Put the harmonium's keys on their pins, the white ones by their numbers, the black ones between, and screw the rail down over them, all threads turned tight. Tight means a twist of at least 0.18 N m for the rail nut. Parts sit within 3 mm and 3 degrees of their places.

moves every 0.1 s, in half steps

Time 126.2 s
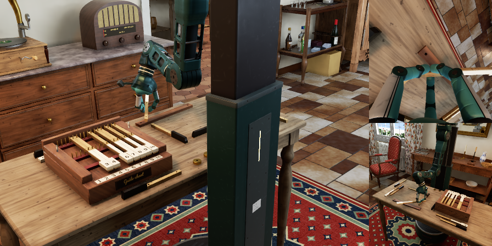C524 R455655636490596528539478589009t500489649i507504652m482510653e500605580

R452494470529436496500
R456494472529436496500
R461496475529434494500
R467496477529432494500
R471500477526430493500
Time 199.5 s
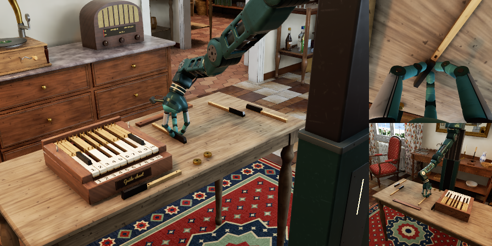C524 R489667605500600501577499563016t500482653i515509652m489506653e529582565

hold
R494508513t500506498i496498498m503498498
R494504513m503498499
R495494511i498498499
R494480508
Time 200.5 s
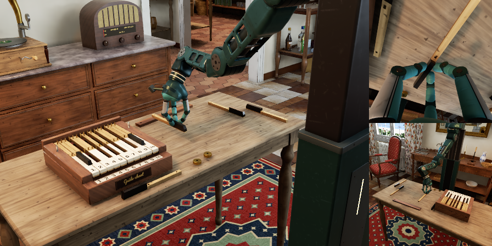C524 R489655605500600501577499563013t500482653i512507652m489506652e531588561

Ri499497499m501496499
R495504506i499497499m501496499
Rt500506497i499497499m501496499
Ri499497499m501496499
R489500499i499497499m501496499
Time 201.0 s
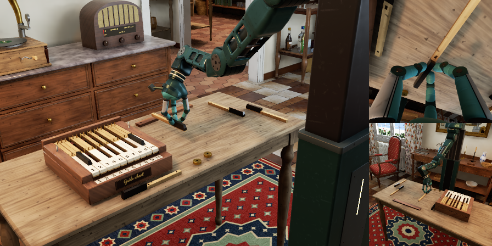C524 R489655605501600501577499563013t500483653i512507652m489506652e531588560

R478486485i499497499m501496499
R462474468497498501500i499497499m501496499
R447464454i499497499m501496499
R434458439500498500500i499496499m501496499
R425456430500498500500i500496499m501496499
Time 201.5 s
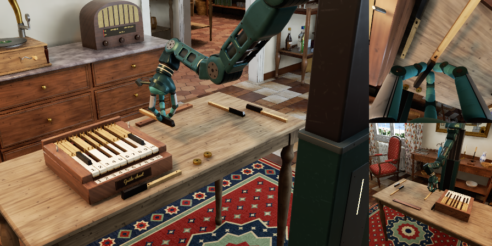C524 R479646595500600500577500564013t500483653i512507652m489506652e528592554

R421458424500498500500i500496499m501496499
R418462422502498501500i500496499m501496499
R417470420i500496499m501496499
R416478417499498502500i499496499m501496498
R414484416i500496499m501496498
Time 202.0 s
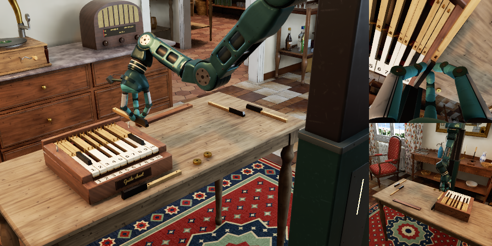C524 R456635571500600501575499566013t500483653i512507652m489506652e518593544

R412492415497498501500i500496499m501496499
R412498415i500496499m501496499
R412504415i499496499m501496499
R416508417498498504500i500496499m501496499
R418512421497498507500i500496499m501496499
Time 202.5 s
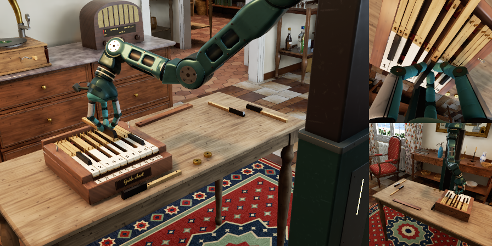C524 R433635548499600500574501567013t500483653i512507652m489506652e505588534

R430518433497500510500i500496499m501496499
R445524449497500510500i500496499m501496499
R464532469498500508500t500507497i500496499m501496499
R481536489i500496499m501496499
R491532500i500496499m501496499
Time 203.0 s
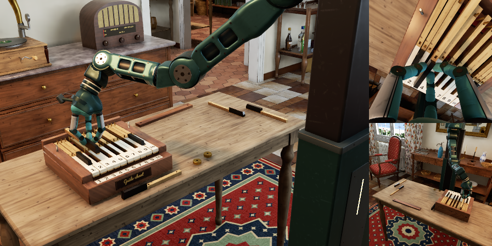C524 R424641538493600499574506567013t500483653i512507652m489506652e501585529

R494520504i500496499m501496498
Ri500496499m501496498
Ri500496499m501496499
Ri499496499m501496499
R496506503i499496499m501496499
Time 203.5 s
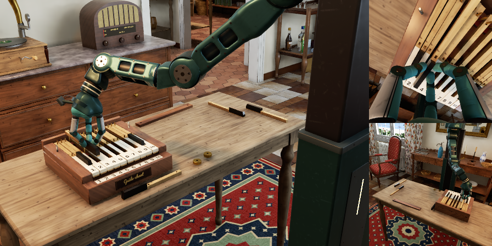C524 R423642538493600499574506567013t500483653i512507651m489506652e501585529

R495510502501498498500i500496499m501496499
R493512501i500496499m501496499
R493512501501500498500i500496499m501496499
R493512501i500496499m501496499
R494512504i500496499m501496499
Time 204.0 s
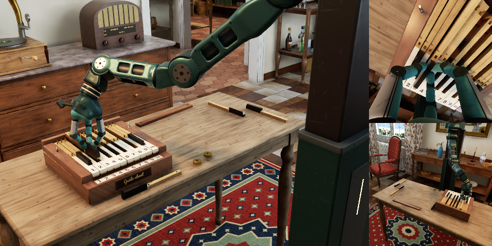C524 R423644537494600499574505567013t500483653i512507651m489506652e500584529

R494516504i500496499m501496499
R494520504i500496499m501496499
R494520504i500496499m501496499
R494514504i500496499m501496499
Ri500496499m501496498
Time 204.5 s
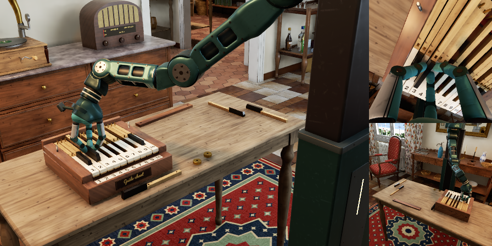C524 R423647537494600499574505567013t500483653i512507651m489506652e500584529

Ri500496499m501496498
Ri500496499m501496499
Rt500503499i500498500m501498500
Rt500499500i500500501m500500501
Ri501501500m499500500
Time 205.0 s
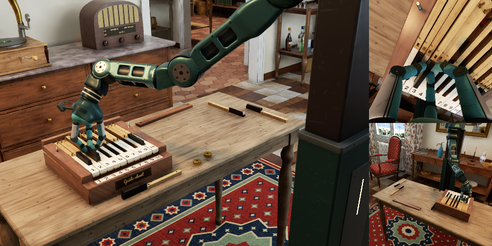C524 R424647537494600499574505567014t500481653i513507652m489506652e500584529

Rt500499500i502501500m498501500
Rt500499499i502501499m497501499
Rt500498500i503502500m497502500
Rt500496499i505503500m493504500
Rt500497500i505503501
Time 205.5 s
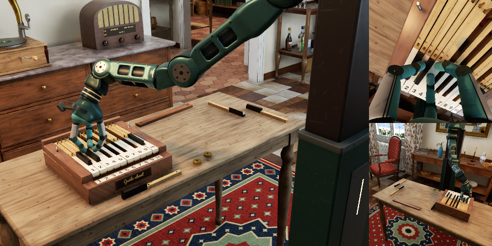C524 R424647537494600499574505567024t500478652i517510652m484509652e500584529

hold
hold
hold
R493504501m499501500
hold
R494502504
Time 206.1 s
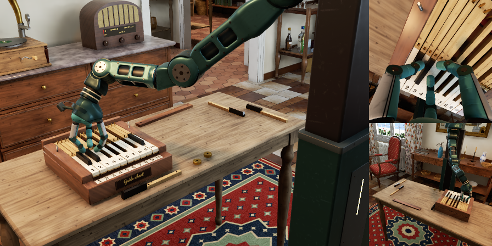C524 R423647537494600499574505567029t500477653i519511652m480511652e500584529

R494496504m500500501
R496488505
R504484497501504498500
R519482489500510496500
R541486475499518493500
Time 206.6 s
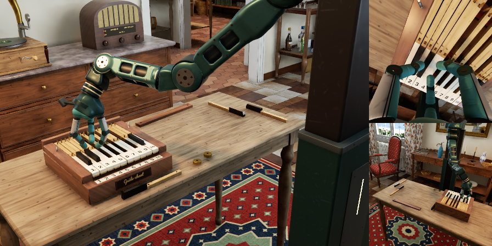C524 R426642536495600500576504564029t500477653i519511652m480511653e502587528

R564498464500528491500
R582508455500534491500
R588514451500534496500
R589516450504534502500
R589520450506534505500
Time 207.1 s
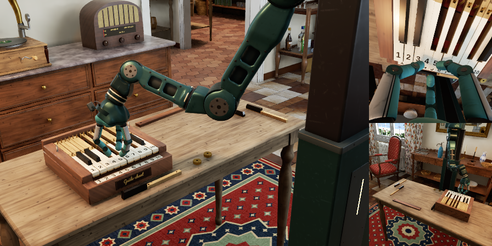C524 R447643524499600501591501540029t500477653i520511652m480511653e523604516

R583524452509534509500
R576528457515532516500
R558536468515524516500
R530550484508512511500
R506556496505504504500
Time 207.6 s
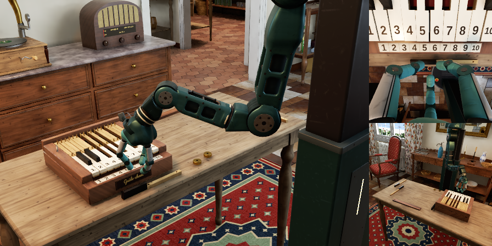C524 R464651514489599512598509518029t500477653i520511652m480511653e549612508

R497552501
R497536501
R499518502
hold
hold
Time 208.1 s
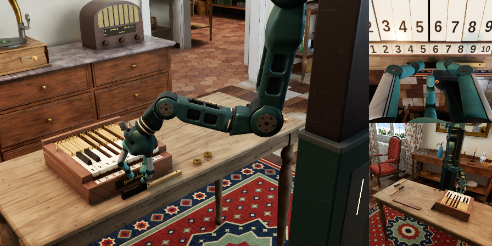C524 R464658514489598513598509518029t500477653i520511652m480511653e551613507

hold
R497518501
R497534501
R497540501
R497536501
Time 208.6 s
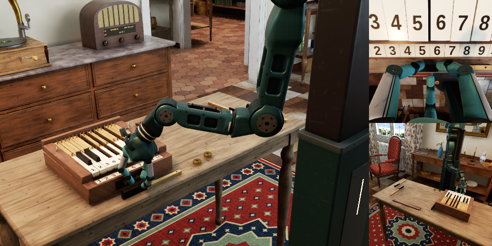C524 R464664514489598513598509518029t500477653i520511652m480511653e552613507

R499530502
R499522502
hold
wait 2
R498504504
Rt500503500i498499500m503498500
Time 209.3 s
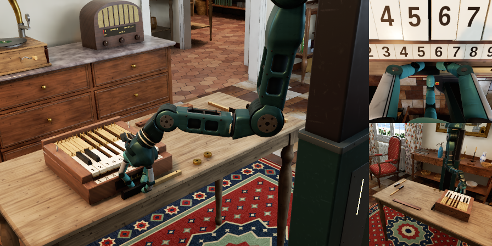C524 R464667513489598513598509518029t500477653i520511652m480511653e552613507

Rt500505500i496498500m505497500
Rt500505500m505497500
Rt500505500i496498500m505497499
Rt500505500i496498500m505497499
Rt500501500i496498500m501499499
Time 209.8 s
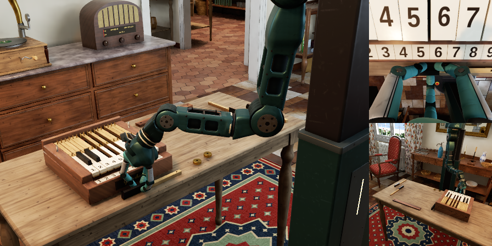C524 R464667514489598513598509518018t500483653i515509653m485509653e552613507

Ri495497500
Rt500499499i495497499
Ri494497499
Rt500502500i498499499m502499499
Rt500505499i494497497m507496497
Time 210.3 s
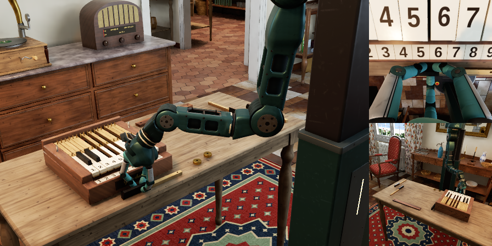C524 R464667514489598513598509518016t500483652i511507653m484509653e552613507

Rt500505498
hold
R499498502i495497497
R499492502
R497480501
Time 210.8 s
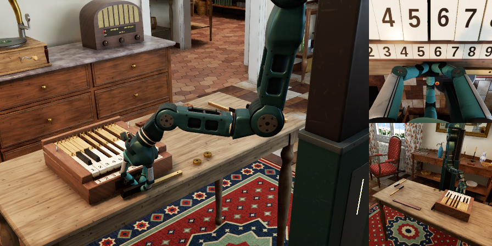C524 R464666514489598513598509518012t500487651i510506652m484509653e552613507

R497472501
R496462503
R498462504
R498468504
R499478502
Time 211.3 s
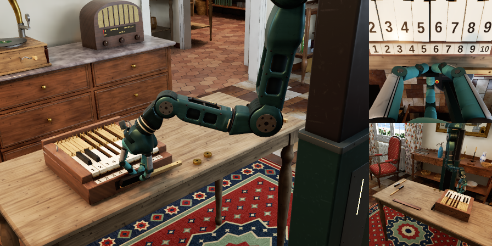C524 R464658514489598513598509518012t500487651i510506652m484509653e551613507

R499490502
hold
hold
R499478502
R494454504499496497500
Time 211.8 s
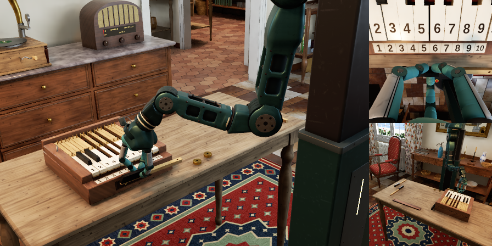C524 R464653514489598513598509518012t500487651i510506652m484509653e550613507

R476446508495486491500
R455454516492472485500
R432462521489458481500
R420470523488448483500
R415476523490444489500
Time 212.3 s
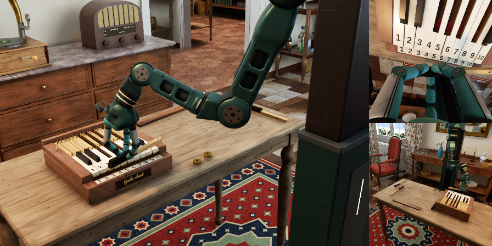C524 R452641517498600504589500545012t500487651i510506652m484509653e528607513

R417480520492440494500
R419484512495438497500
R422488505497436501500
R428492492499434502500
R438494477499434502500
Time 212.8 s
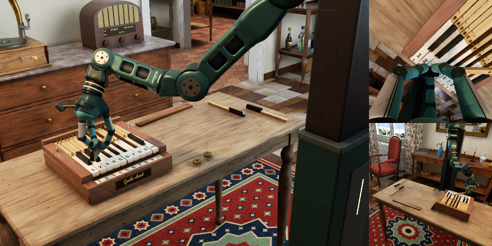C524 R434636519500600500556500583012t500487651i510506652m484509653e502589521

R456496454499434502500
R476498435501436503500
R501502416502444501500
R522502404501452498500
R539504397499460497500
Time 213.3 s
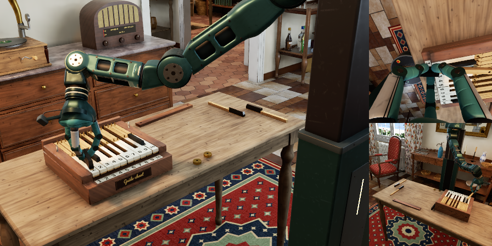C524 R429634500499600501499499600012t500487651i510505651m484509653e493580513

R546504396501466498500
R551504394501468498500
R554504393501470498500
R557504392501472498500
R559504393502474496500
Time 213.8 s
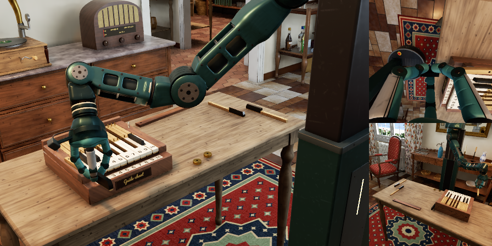C524 R442635471500600502470498595012t500487651i510505651m484509653e500588498

R559502393502474496500
R559502393501476498500
R557504396501478498500
R556502403501480498500
R547500416500482500500
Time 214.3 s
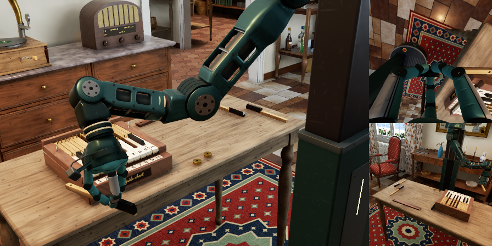C524 R457635446501600504452497588012t500487651i510505651m484509653e506590484

R539502432500484500500
R529502450500488500500
R519502465
R509502482501496498500
hold
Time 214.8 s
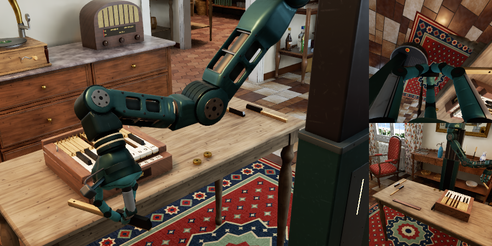C524 R465634430500600505443496582012t500487651i510505651m484509653e509589477

R497502501498500499500
hold
hold
hold
hold
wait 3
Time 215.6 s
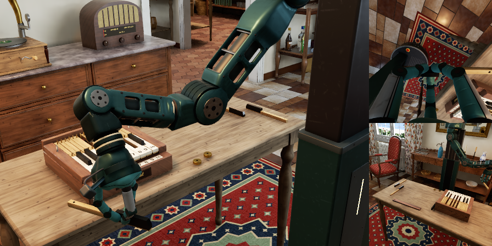C524 R465634430501600504443497582012t500487651i510505651m484509653e509589477

B500500497
B500500488
B500500475
B500500462
B501500450
